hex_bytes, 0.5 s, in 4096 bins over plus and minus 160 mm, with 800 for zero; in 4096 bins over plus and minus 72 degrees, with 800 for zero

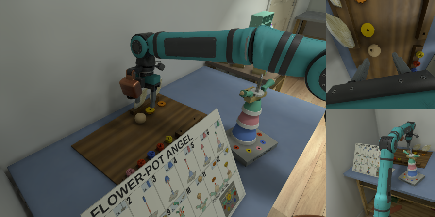R -70 471 700, -4 99 -14, 86 -4 -51, 62. Base. Camera 586, 0 58 81, 100 -1 0

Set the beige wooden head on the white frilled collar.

8307028FC78E7C65DA6FA800800800
